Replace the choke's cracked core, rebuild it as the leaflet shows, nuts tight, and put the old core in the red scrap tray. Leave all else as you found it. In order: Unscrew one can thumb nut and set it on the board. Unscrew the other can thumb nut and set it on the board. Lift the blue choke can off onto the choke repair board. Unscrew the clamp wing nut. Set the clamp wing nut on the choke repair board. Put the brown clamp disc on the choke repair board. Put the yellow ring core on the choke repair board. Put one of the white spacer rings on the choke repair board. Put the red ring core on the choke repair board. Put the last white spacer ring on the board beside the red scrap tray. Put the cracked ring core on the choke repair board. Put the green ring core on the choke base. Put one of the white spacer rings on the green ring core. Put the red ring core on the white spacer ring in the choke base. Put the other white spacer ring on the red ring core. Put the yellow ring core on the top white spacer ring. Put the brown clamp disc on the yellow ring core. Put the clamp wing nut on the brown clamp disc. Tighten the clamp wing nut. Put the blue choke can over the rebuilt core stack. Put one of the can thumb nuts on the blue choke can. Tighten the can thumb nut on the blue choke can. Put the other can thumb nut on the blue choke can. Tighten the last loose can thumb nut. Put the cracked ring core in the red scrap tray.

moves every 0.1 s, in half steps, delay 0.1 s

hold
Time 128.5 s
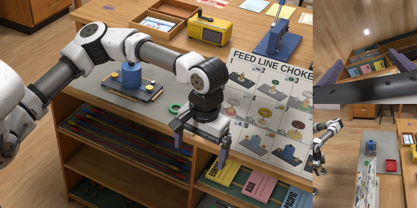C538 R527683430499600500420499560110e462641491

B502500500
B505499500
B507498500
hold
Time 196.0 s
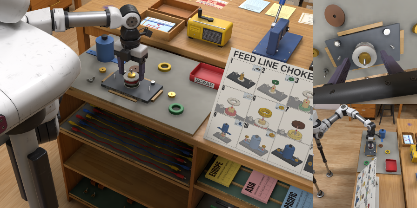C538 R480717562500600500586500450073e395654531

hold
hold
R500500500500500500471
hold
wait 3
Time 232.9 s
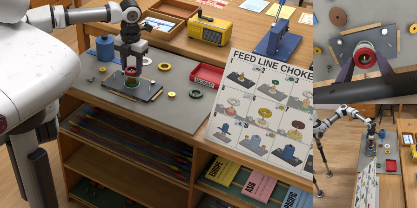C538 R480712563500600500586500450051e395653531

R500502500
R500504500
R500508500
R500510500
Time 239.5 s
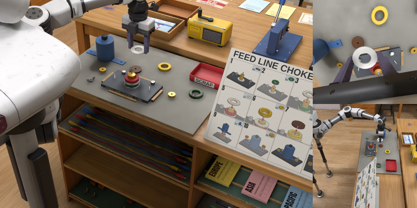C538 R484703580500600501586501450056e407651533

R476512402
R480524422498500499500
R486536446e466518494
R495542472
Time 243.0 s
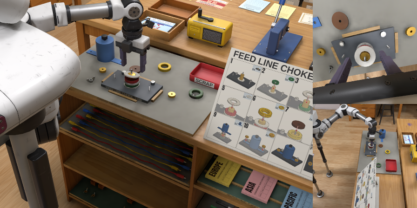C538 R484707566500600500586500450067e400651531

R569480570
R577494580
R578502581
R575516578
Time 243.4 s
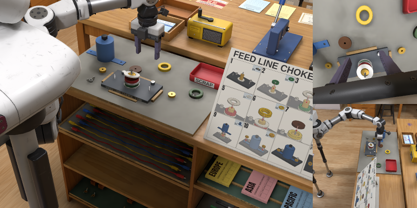C538 R498704582500600499586500450067e420653536

R569532573
R555556558
R540574543
R522572524
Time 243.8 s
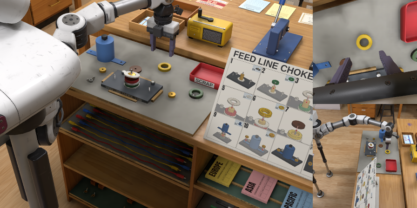C538 R510714594500600499586499450067e440660536

R508558512
R502534504
hold
hold
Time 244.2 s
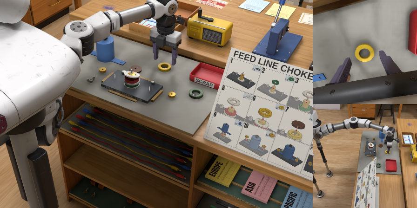C538 R511721595500600500586500450067e441664537

hold
R499518502
R498534499
R498540499
R500528500500500500471
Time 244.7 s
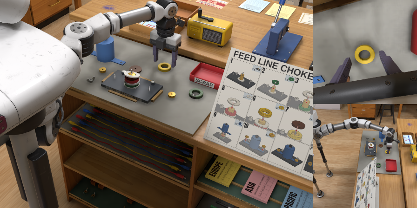C538 R511726595500600500586500450067e441667537

R500516500
R500508500
hold
hold
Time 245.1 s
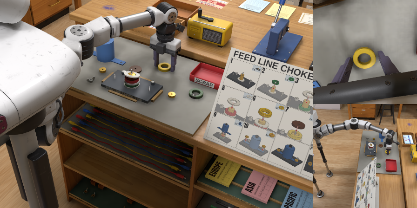C538 R511729595500600500586500450051e441668537

hold
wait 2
R500472500
R500442500
R495412496
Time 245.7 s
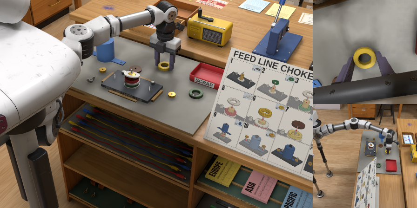C538 R511724595500600500586500450051e441665537

R489404488
R474410472
R460426457
R442452442
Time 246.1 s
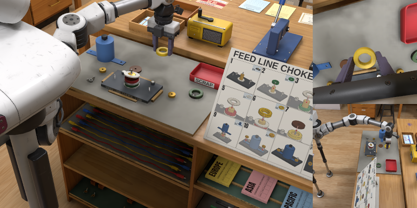C538 R506706590500600501586500450051e433655536

R434474430
R426490423
R426498420
R426506423
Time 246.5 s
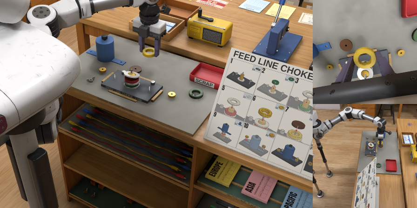C538 R492703575500600501586500450051e411650534

R431514427
R445524442
R463534460e453518491
R483540480
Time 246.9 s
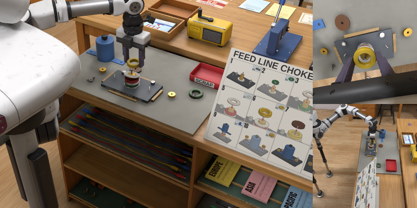C538 R481707563500600501586500450051e396650530

R495538493
R498524499
hold
hold
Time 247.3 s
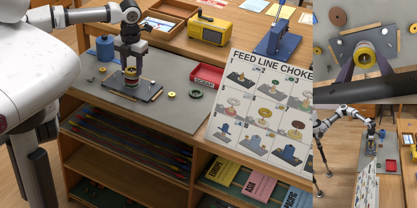C538 R480712562500600500586500450051e395653530

hold
R502502501
R502504501
R502508501
R500508500
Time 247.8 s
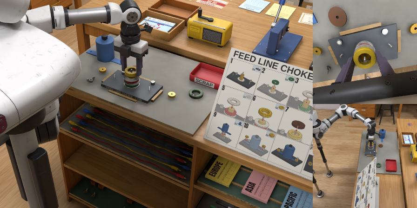C538 R480713563500600500586500450051e395654531

R500508500
R500506500
R500506500
hold
hold
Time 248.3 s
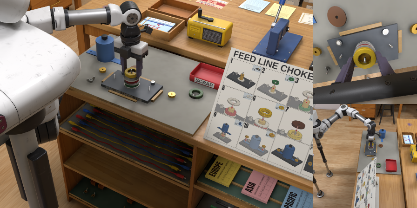C538 R480714563500600500586500450051e395654531

R501502498
R500500497
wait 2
R500502500
R500504500
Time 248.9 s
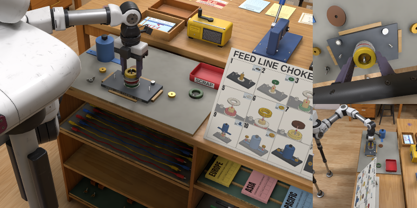C538 R480714562500600500586500450051e395654531

R500504500
hold
hold
hold
R500502500
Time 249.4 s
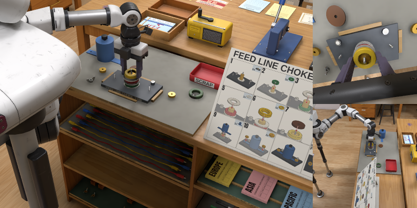C538 R480715562500600500586500450051e395654531

R500504500500500500517
R500504500
R500504500
hold
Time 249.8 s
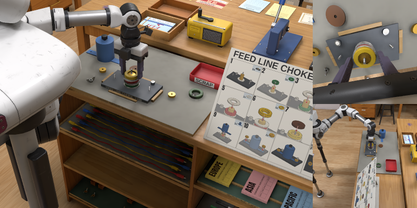C538 R480715562500600500586500450068e395655531

hold
hold
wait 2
R500476503500500500496
R501452508
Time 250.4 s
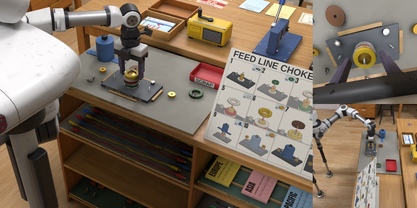C538 R480714562500600500586500450068e395654531

R502442528
R505454552
R508472579
R508490594
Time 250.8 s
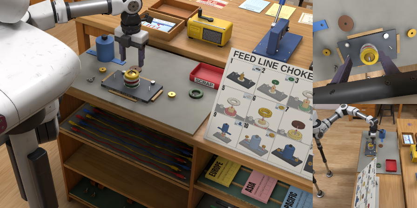C538 R481705572500600500586500450064e400651531

R508514594
R507538583
R506564563
R505578544
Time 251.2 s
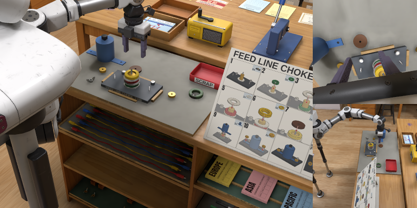C538 R482711589500600499586499450064e409656535

R502574523
R501558508
R499532502
R500512500
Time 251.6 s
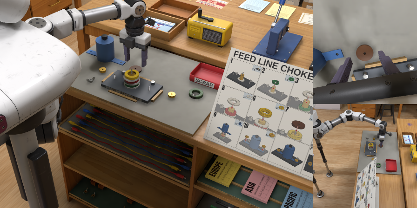C538 R483723592500600500586500450064e411662536

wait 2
R500500500
R500502500
R500514500
R498528499
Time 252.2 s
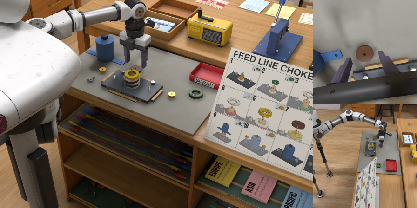C538 R483723592500600500586500450064e410663536

R498532499
R498524499500500500470
R501514498
R500508500
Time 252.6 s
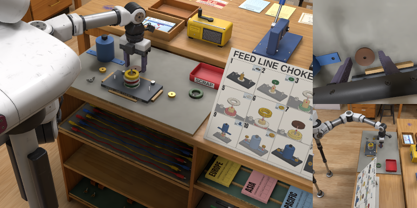C538 R483729591500600500586500450064e410665537

hold
hold
hold
hold
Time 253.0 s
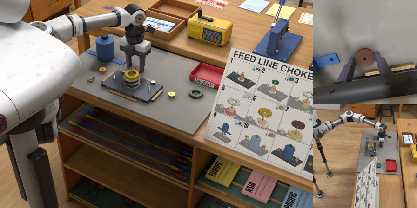C538 R483729592500600500586500450047e410665537

hold
R500470500
R501440498
R500410494
R499404483
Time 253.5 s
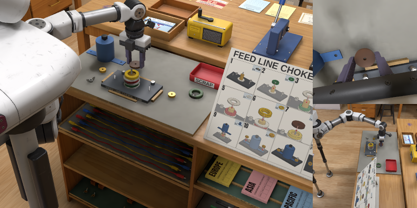C538 R483719591500600500586500450047e410660536

R496410465
R496428444
R493456423
R491478407
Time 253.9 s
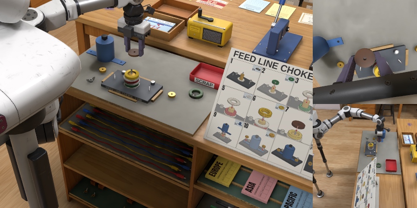C538 R482704581500600501586500449047e404651533

R490496404
R492506414
R496518441
R498524469
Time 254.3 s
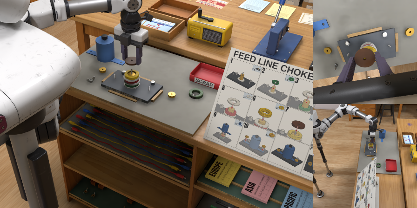C538 R480705564500600501586501449047e396649530

R499520489
hold
hold
hold
R500502500
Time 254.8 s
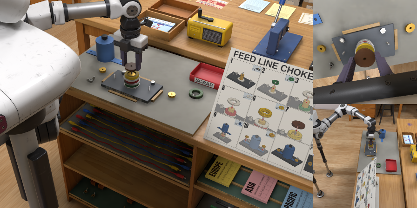C538 R480707563500600500586500450047e395650530

R500504500
R500508500
R500512500
R500512500
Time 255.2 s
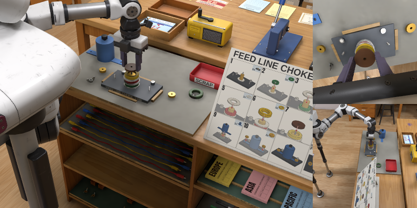C538 R480709563500600500586500450047e395651530

R500508500
R500504500
hold
hold
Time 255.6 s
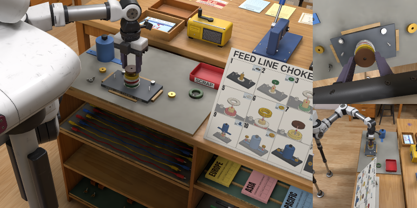C538 R480710563500600500586500450047e395651530

hold
R500510500e497514503
R500520500500500500517e499518504
R500520500
R500510500
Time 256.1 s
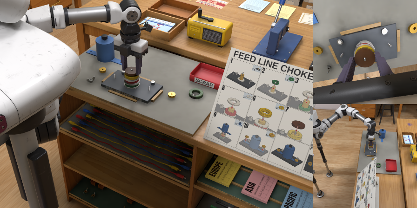C538 R480713563500600500586500450054e395654531

hold
hold
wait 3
R496478502500502500468
R486458504500506500500
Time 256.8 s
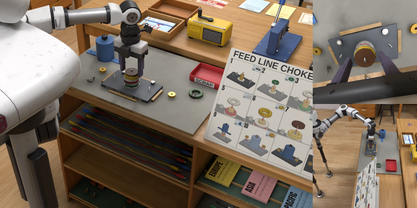C538 R480713563500600500586500449064e395653530

R457452510500512500500
R426466518500518500500
R402482524500522500500
R395494526500524500500
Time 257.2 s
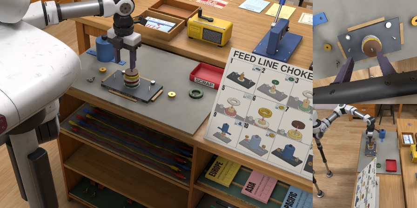C538 R470705565500600500581500441041e385651525

R393508526500526500500
R397522527499526502500
R415546522499524502500
R437566514500520500500
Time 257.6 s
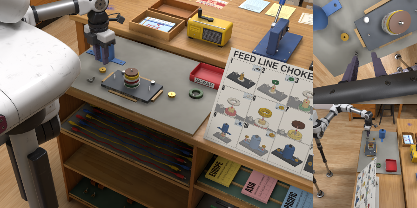C538 R449707570500600500569500428032e372655519

R464570508500516500500
R483556504502512501500
R496532502502508501500
hold
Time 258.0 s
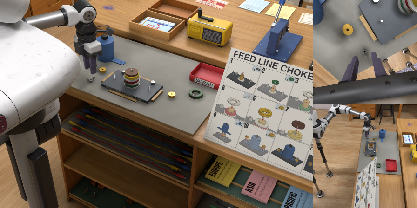C538 R442720572500600500561500421032e369661517

hold
hold
R500520497
R500540497500502500500
R498546499
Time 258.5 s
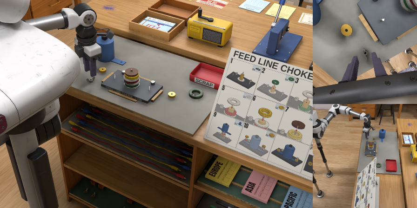C538 R442723571500600500561500420032e369663517

R500536500500502500468
R500522500500500500500
R500510500
hold
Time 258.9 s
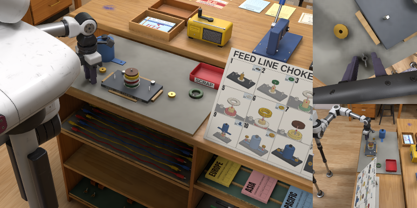C538 R442729571500600500560500420032e369665518

hold
hold
hold
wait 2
R500472500500490500500
